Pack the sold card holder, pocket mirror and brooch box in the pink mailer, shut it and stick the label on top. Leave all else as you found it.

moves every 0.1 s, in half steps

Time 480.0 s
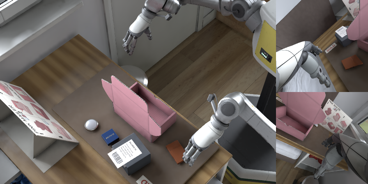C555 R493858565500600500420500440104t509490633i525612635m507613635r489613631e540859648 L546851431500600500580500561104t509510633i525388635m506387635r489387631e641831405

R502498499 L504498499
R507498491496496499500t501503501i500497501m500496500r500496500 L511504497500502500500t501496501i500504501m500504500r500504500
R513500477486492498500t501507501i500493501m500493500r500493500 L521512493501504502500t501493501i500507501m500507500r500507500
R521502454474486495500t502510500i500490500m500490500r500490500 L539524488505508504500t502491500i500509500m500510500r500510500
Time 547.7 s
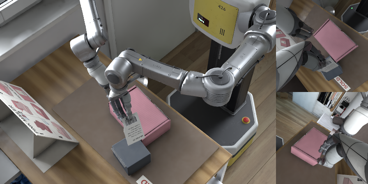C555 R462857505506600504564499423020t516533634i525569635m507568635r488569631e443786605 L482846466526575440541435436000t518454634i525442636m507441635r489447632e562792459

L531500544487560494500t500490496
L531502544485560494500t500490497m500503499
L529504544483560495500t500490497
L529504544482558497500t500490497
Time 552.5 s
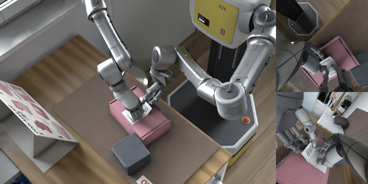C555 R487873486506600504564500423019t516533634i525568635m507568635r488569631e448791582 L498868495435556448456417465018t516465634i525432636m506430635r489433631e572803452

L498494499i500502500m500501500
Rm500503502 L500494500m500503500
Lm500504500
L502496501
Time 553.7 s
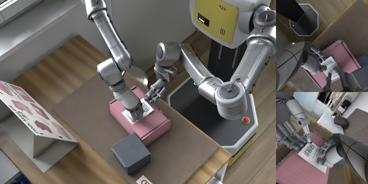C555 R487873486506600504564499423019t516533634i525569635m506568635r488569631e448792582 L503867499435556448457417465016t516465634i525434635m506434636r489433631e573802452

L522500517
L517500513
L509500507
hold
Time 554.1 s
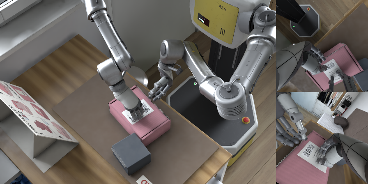C555 R487873486506600504564499423019t516533634i525569635m506568635r488569631e448792582 L506867502435556448457417465016t516465634i525434635m506434636r489433631e572803452

Rt500498501m500505503
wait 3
L498500499
hold
Rm500506502
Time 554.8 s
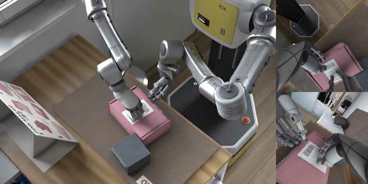C555 R487873486506600504564499423019t516533635i525568635m506568635r488569631e448792582 L505868502435556448456417465016t516465634i525434635m506434636r489433631e572803452

hold
Rt500498500
L502498499
R509508507 L511494491
R515508513m500506503 L523486477t500501500i500499500m500499500r500499500
R520508518t500498500 L537474458508504494500t499505500i500495500m500495500r500495500
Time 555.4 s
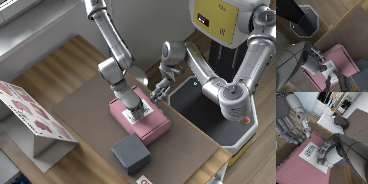C555 R488873487505600503564499423021t516532634i525569635m506570636r488569631e448791582 L509866498435557449456418465017t516466634i525433635m506433636r489432631e576801450

R522508519 L546464440518506488500t499508500i500492500m500492500r500492500
R522508517 L549460431525508486500t498510500i500490500m500490500r500490500
R522508517m501504502 L547460428525510484500t498511500i500489500m500489500r500490500
R520508518t500501500 L537466442523508486500t498509500i500491500m500491500r500491500
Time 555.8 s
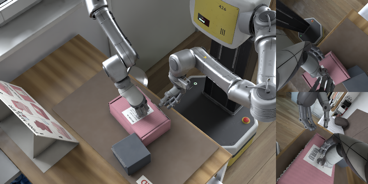C555 R492873490505600503564499423022t515531634i525569635m506570636r488569631e448789584 L519858484439571464445430455041t514478634i525420636m506420636r488420632e598792442

R520506518m501504502e504492495 L526474462515506490500t499506500
R517506519t500502500e504490495 L512484480508502494500
R518506518t500501500e501500498 Li500499500
R518506518e501500498 L500498500500500500500
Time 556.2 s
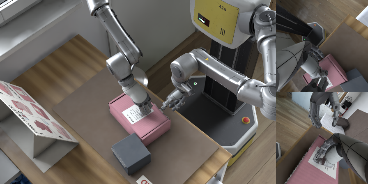C555 R496873493506600503564499423020t516532634i525569635m506570635r488569631e448786584 L521856480441575469442434452049t513482634i525417636m506417636r488416631e606788442

R518506518m501503502e501500498
R513504514
hold
hold
hold
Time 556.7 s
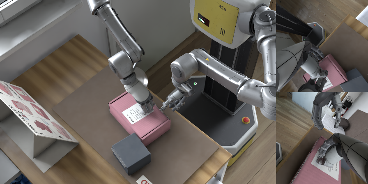C555 R497873495506600503564499423020t516532634i525569635m507570636r488569631e448785585 L521856480441575469442434452049t513482634i525416636m506417636r488416631e606788442

Rm500502501
hold
R503492503
R501476504t500499500i500502500m500503501r500501500
R497450510t499495500i500505500m500505500r500505500
R493432517t499492500i500508500m500506499r500508500
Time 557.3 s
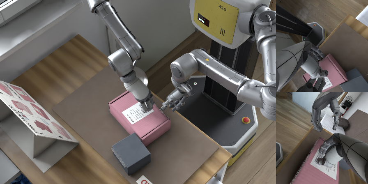C555 R497870495506600504564500423023t515532634i525570635m507572637r488570631e448783587 L521856480441575469442434452049t513482634i525416636m506417636r488416631e606788442

R480434540t498490500i500510500m500508499r500510500e493468548
R467444563t498489500i500511500m500509499r500511500e489472570
R460452576t498489500i500511500m500510500r500511500e487480584
R459456580t499491500i500508500m500508500r500508500
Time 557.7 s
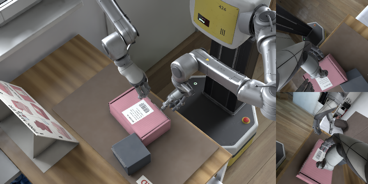C555 R491855507505600504564499423050t513518634i525584635m507584636r488585631e446776602 L521856480441575470442434452049t513482634i525416636m506417636r488416631e606788442

R459460578
R463464571
R470472554
R481480536
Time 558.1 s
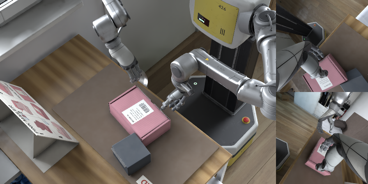C555 R483848521506600503564499423059t512513634i525588635m507589636r488589631e445774620 L521856480441575469442434452049t513482634i525416636m506417636r488416631e606788442

R491490518
hold
hold
hold
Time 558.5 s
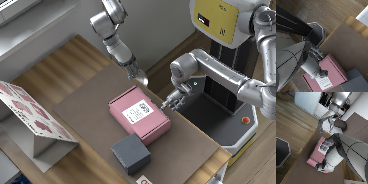C555 R481847523506600504564499423059t512513634i525588635m507589636r488589631e445774622 L521856480441575469442434452049t513482634i525416636m506417636r488416631e606788442

R503504488t500503500i500499500m500498500r500499500e500498479
R503512474t501506500i500495500m500495500r500495500
R504522449t501509500i500492500m500491500r500492500
R504532428t502510500i500490500m500490500r500490500
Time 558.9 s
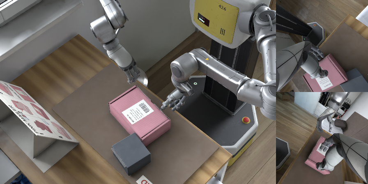C555 R481849518506600504564500423049t513518634i525584635m507583636r488584631e445775615 L521856480441575469442434452049t513482634i525416636m506417636r488416631e606788442

R506540414t502511500i500489500m500489500r500489500
R505542408t502510500i500489500m500489500r500489500e506530404
R506542406t501503500i500495500m500494500r500495500
R505542408t501503500i500495500m500496500r500496500
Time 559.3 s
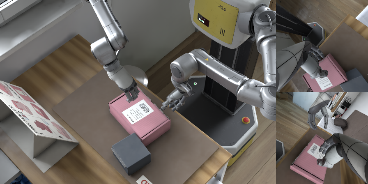C555 R482859498506600505564500424025t515530634i525571636m507570636r488572631e446782595 L521856480441575469442434452049t513482634i525416636m506417636r488416631e606788442

R504540420t500502499i500498499m500499499
R503538438t500507498i500496499m500497499r500498500
R502540463t500502500i500499500m500499500
R501540484
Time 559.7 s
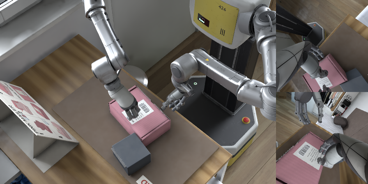C555 R483868484506600505565500424018t516534633i525568635m507568635r488570631e449790581 L521856480441575469442434452049t513482634i525416636m506417636r488416631e606788442

R501532498t500503500i500498500m500499500e504516487
R501524502t500499500i500501500m499500500e503512490
Rt500499500i500501500
hold
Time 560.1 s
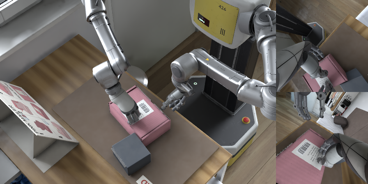C555 R483873483506600504564499424018t516533634i525568635m506567634r488570631e449792580 L522856480441575469442434452049t513482634i525416636m506417636r488416631e606788442

Rm500502501
Rm500503501
R499504504
R501504504m500503502
hold
R503504505t500504500i500498500m500501501
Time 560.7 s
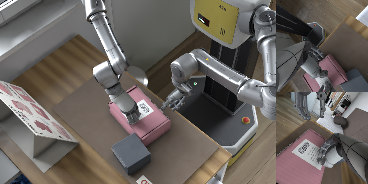C555 R483873483506600504564499423019t516533634i525569635m506567634r488570631e449792580 L521856480441575469442434452049t513482634i525416636m506417636r488416631e606788442

Rt500508498i499495499m500499500
R503502505t501509498
R503490505t500505498i500498499
R502472507t498491502i501506501m500504502r500501500
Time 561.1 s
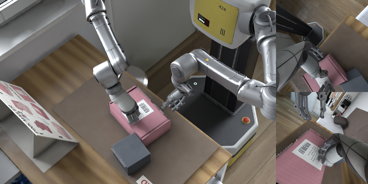C555 R483872483506600504564500423008t517541632i524564634m506566634r488570631e449792580 L521856480441575469442434452049t513482634i525416636m506417636r488416631e606788442

R499448510t498487502i501510501m500508501r500505500
R496434522t497485502i500512501m500510501r500508500
R487436544t498488500i500511500m500510500r500510500e490464543
R477444566t498489500i500511500m500510500r500511500e486462565
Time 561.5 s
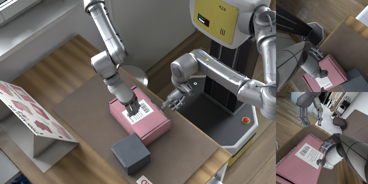C555 R482860488505600504564500423036t514525634i525577635m506577635r488577632e448785587 L521856480441575470442434452049t513482634i525416636m506417636r488416631e606788442

R473452580t498489500i500511500m500511500r500511500
R472456584t499491500i500508500m500509500r500508500
R473460582
R475466572
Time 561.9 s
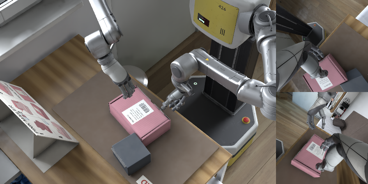C555 R475851505505600503564499423058t513514634i525588635m506589635r488589632e444779605 L521856480441575469442434452049t513482634i525416636m506417636r488416631e606788442

R482474555e498486549
R490482535e501490527
R497490518
hold
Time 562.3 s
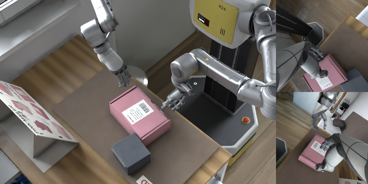C555 R473847513506600504564499423059t512513634i525588635m506589635r488589632e444777614 L521856480441575469442434452049t513482634i525416636m506417636r488416631e606788442

hold
hold
hold
hold
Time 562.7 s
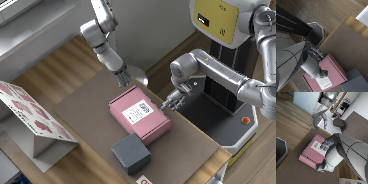C555 R472847513506600504564500423059t512513634i525588635m506589635r488589632e444777614 L521856480441575469442434452049t513482634i525416636m506417636r488416631e606788442

hold
hold
hold
hold
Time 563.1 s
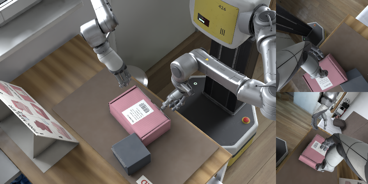C555 R472847513506600504564500423059t512513634i525588635m506589635r488589632e444777614 L521856480441575469442434452049t513482634i525416636m506417636r488416631e606788442

hold
hold
hold
hold
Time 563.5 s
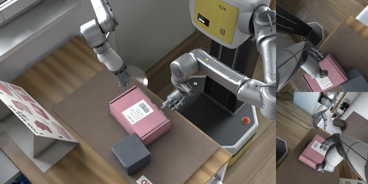C555 R472847513506600504564500423059t512513634i525588635m506589635r488589632e444777614 L521856480441575469442434452049t513482634i525416636m506417636r488416631e606788442

done
